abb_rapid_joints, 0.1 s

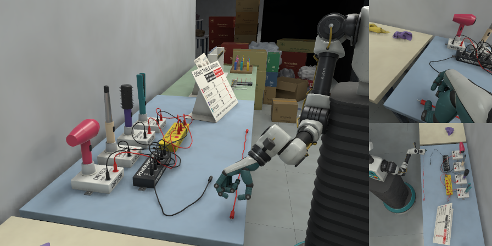R joints 15 0 78 -32 -58 89, 566 -298 850, 46 15 -88, 33 -94 1, 14, tips 18 26 106, 17 67 107, 6 44 74, -10 40 66, -22 39 60. Torso joints 415. Base. Camera 1300 19 1379, -78 -52 -34, -55 83 0
MoveAbsJ [15.5,-0.3,77.9,-32.2,-58.2,89.0], vmax, fine, tool0;
g_MoveTo 14.4;
Set_thumb [17.8,26.1,106.4];
Set_index [17.5,67.1,107.4];
Set_middle [6.3,43.7,74.2];
Set_ring [-10.0,40.3,66.1];
Set_little [-21.6,39.3,59.9];
Set_torso [414.6];
Set_base [0.0,0.0,0.0];

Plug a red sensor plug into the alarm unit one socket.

MoveAbsJ [15.2,-0.1,72.0,-33.4,-52.7,92.5], vmax, fine, tool0;
g_MoveTo 14.2;
Set_thumb [17.8,25.9,106.4];
Set_index [17.5,67.2,107.3];
Set_middle [6.3,44.1,73.4];
Set_ring [-10.1,40.7,65.9];
Set_little [-21.3,39.4,60.0];
Set_base [-0.1,-0.1,0.0];
